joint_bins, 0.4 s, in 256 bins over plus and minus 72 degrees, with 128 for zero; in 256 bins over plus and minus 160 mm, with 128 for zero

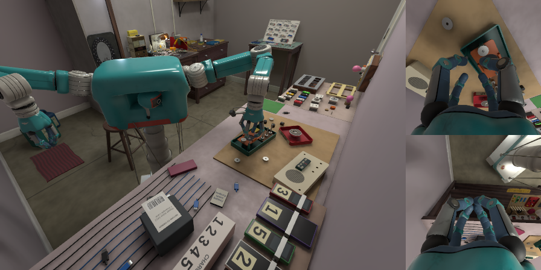R joints 106 90 -84 124 113 -88 -33, 369 -318 177, 0 1 -100, 3 100 1, 5, tips 0 -9 124, 9 0 124, 0 9 123, -9 0 123. L joints 73 102 -66 116 -76 84 -107, 380 447 112, 1 0 -100, -75 -67 0, 34, tips 0 24 123, 23 0 123, 0 -24 123, -23 0 124. Torso joints 338. Base. Camera 984 138 598, -79 13 -60, 18 98 -2

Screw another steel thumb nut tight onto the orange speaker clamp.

128 128 128 128 128 128 128 8 128 128 128 128 128 128 128 128 128 128 128 128 127 125 129 121 127 130 195 69 128 128 128 128 128 128 128 128 128 128 128 128 128 128 128 128
